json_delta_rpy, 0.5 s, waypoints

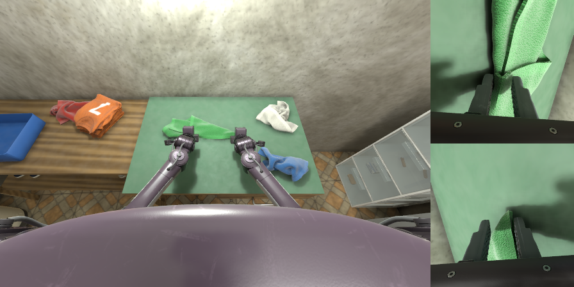R 571 -116 26, 70 1 -71, -71 0 -70, 30. L 580 122 26, 71 1 -71, 71 1 71, 23. Base. Head 0 60. Camera 116 0 730, 50 0 -87, 0 -100 0

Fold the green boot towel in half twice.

{"right": {"position": {"x": -4.1, "y": -0.1, "z": -9.3}, "rotation": {"roll": 0.0, "pitch": -0.2, "yaw": 0.0}, "grip": 0.05}, "left": {"position": {"x": -5.2, "y": 0.0, "z": -8.1}, "rotation": {"roll": -0.1, "pitch": 0.1, "yaw": 0.0}, "grip": 0.09}, "base": {"forward": 0.5, "left": 0.0, "turn_left": 0.0}, "head": {"pan": -0.1, "tilt": 0.0}}
